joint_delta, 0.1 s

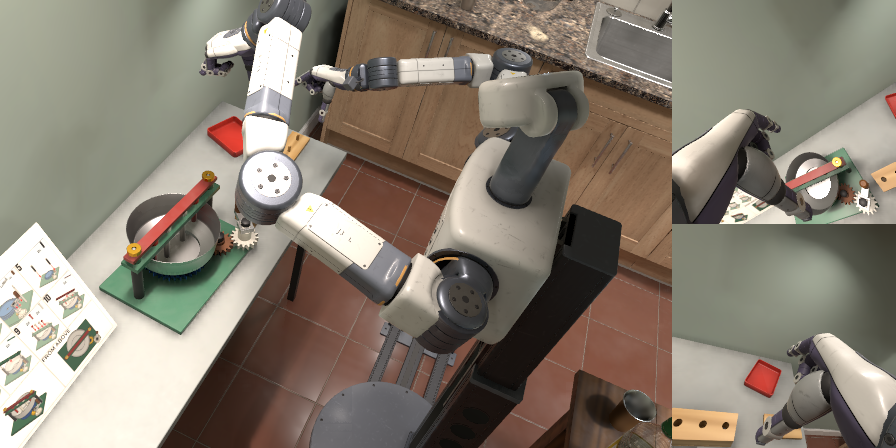R joints 53 84 -59 121 39 -47 77, 554 -368 280, 36 18 -92, 91 -29 30, 72, tips 15 -12 123, 15 106 124, 6 44 74, -10 40 66, -21 39 60. L joints 104 1 -70 67 60 -98 60, 621 -72 490, 0 0 -100, -100 0 0, 72, tips 15 12 123, 15 -105 124, 6 -44 74, -10 -40 66, -21 -39 60. Torso joints 765. Base. Camera 154 828 1227, 14 -66 -74, -91 -38 17

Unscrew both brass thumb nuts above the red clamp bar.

R539422494495571376382499t500500500i500500500m500500500r500500500l500500500 L500501500501500500500500t500500500i500500500m500500500r500500500l501500500 B500500500
